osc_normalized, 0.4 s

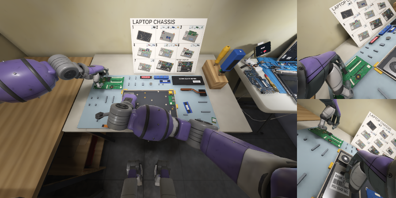R 391 104 24, 7 4 -100, 99 -11 7, 0, tips 17 36 106, 19 56 108, 6 45 63, -10 42 56. L 538 252 63, -1 -8 -100, -97 26 -1, 27, tips 16 -17 107, 16 -76 108, 6 -43 74, -10 -40 66. Base. Head 0 60. Camera 161 0 511, 50 0 -87, 0 -100 0

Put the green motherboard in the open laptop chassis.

[0.093, -0.422, 0.121, -0.011, 0.017, 0.127, 0.91, 0.000, -0.013, 0.003, -0.007, 0.026, -0.001, 0.000, -0.008, 0.060, 0.000, -0.010, 0.046, 0.285, 0.008, -0.162, -0.090, -0.009, 0.318, 0.44, 0.000, 0.000, 0.000, 0.000, 0.000, 0.000, 0.000, 0.000, 0.000, 0.000, 0.000, 0.000, 0.000, 0.000, 0.000, 0.000, 0.000]
